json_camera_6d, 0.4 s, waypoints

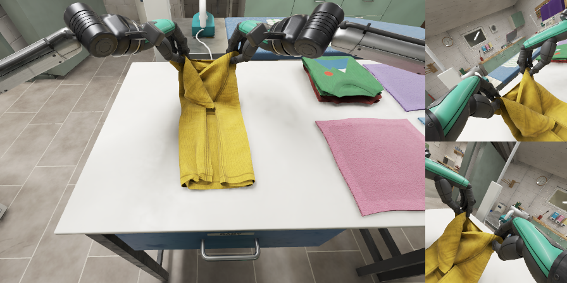R 54 -206 514, -35 33 87, -35 -91 21, 0, tips 16 49 120, 21 61 126, 4 60 126, -12 53 121, -28 55 109. L -78 -206 510, 35 32 88, -33 92 -21, 0, tips 15 -49 121, 21 -61 126, 4 -59 126, -13 -54 122, -27 -56 109. Base. Head 0 42. Camera 1282, 0 -65 -76
{"right": {"position": [0.054, -0.206, 0.514], "rotation": [-0.870, 0.228, -0.438, -0.345, -0.915, 0.209], "gripper": 0.000, "thumb": [0.016, 0.049, 0.120], "index": [0.021, 0.061, 0.126], "middle": [0.004, 0.060, 0.126], "ring": [-0.012, 0.053, 0.121], "little": [-0.028, 0.055, 0.109]}, "left": {"position": [-0.078, -0.206, 0.510], "rotation": [0.878, 0.221, -0.425, -0.332, 0.921, -0.205], "gripper": 0.000, "thumb": [0.015, -0.049, 0.121], "index": [0.021, -0.061, 0.126], "middle": [0.004, -0.059, 0.126], "ring": [-0.013, -0.054, 0.122], "little": [-0.027, -0.056, 0.109]}, "base": [0.000, 0.000, 0.000], "head": [-0.002, 0.734]}

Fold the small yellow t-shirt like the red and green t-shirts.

{"right": {"position": [0.054, -0.206, 0.514], "rotation": [-0.870, 0.229, -0.438, -0.346, -0.915, 0.209], "gripper": 0.000, "thumb": [0.017, 0.055, 0.117], "index": [0.020, 0.047, 0.121], "middle": [0.004, 0.054, 0.123], "ring": [-0.012, 0.053, 0.121], "little": [-0.028, 0.055, 0.109]}, "left": {"position": [-0.079, -0.207, 0.510], "rotation": [0.877, 0.219, -0.427, -0.331, 0.921, -0.207], "gripper": 0.000, "thumb": [0.017, -0.056, 0.118], "index": [0.020, -0.049, 0.122], "middle": [0.005, -0.055, 0.123], "ring": [-0.013, -0.055, 0.122], "little": [-0.027, -0.057, 0.109]}, "base": [-0.020, -0.002, 0.000], "head": [-0.003, 0.734]}
